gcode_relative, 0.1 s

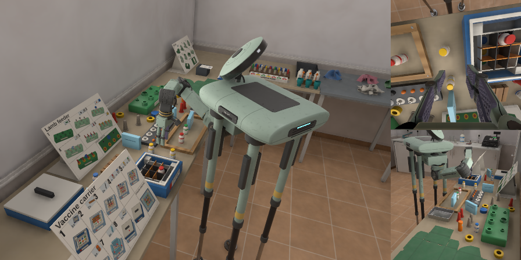R 313 309 145, 5 4 -100, -51 86 1, 46. Base. Camera -730 871 949, 68 -50 -53, -55 -83 7

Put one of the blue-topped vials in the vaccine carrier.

G91 G1 X22.2 Y-13.7 Z-0.3 A0.3 B-0.4 C-1.3 S46.0
